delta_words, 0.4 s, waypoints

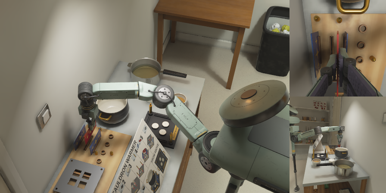R -283 1363 1110, -1 100 1, 95 1 -31, 2. Base. Camera 1506, 0 72 69, 100 1 0

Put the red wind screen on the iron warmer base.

R right 127 up 66 away 25 tipaway 0 close 2 B500500500
